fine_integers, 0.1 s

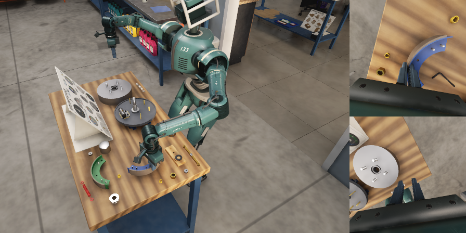R 385 -358 204, -1 1 -100, -33 -95 -1, 22. L 514 440 48, 0 0 -100, 20 -98 0, 6. Base. Camera 767 1065 947, -38 -64 -67, -87 50 1
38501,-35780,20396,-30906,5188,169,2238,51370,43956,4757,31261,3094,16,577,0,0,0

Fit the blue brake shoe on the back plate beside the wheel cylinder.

38456,-35824,20404,-30900,5187,162,2238,49964,40159,6957,31247,3230,16,41,-23,-2,1
